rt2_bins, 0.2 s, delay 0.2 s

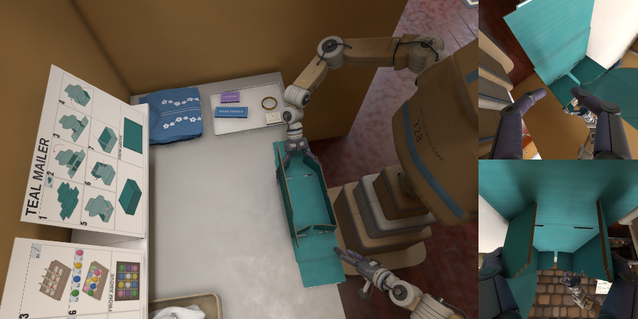R 434 -102 846, 0 77 -64, -100 -1 0, 126, tips 0 -86 137, 0 84 139. L 363 215 875, 37 -67 -65, 79 -15 60, 40, tips 0 29 146, 0 -28 147. Base. Camera 648 360 1942, 1 -46 -89, -99 14 -9

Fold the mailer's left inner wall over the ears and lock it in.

0 128 128 128 128 128 128 0 128 128 128 128 128 128 117 133 112 139 82 127 173 128 128 128 128 128 128 128 128 128
